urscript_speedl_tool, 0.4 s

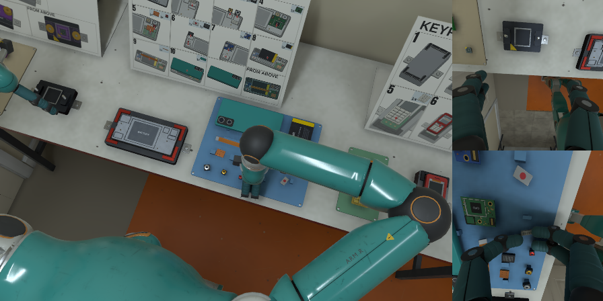R 53 938 256, 0 100 0, -14 0 -99, 11, tips 0 -15 129, 12 14 131, -12 13 130. L -472 804 399, 1 100 0, 96 -1 -29, 126, tips 0 75 145, 12 -74 147, -12 -74 147. Base. Camera 1794, -1 94 33, 100 1 0

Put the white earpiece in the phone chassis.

speedl(in_tool([0.000, 0.000, -0.040, 0.00, 0.00, 0.00]), a=5) # right
rq_move(255) # right
set_thumb([0.000, 0.000, 0.000]) # right
set_index([0.000, 0.000, 0.000]) # right
set_middle([0.000, 0.000, 0.000]) # right
speedl(in_tool([0.000, 0.000, 0.000, 0.00, 0.00, 0.00]), a=5) # left
rq_move(0) # left
set_thumb([0.000, 0.000, 0.000]) # left
set_index([0.000, 0.000, 0.000]) # left
set_middle([0.000, 0.000, 0.000]) # left
set_base([0.000, 0.000, 0.000])
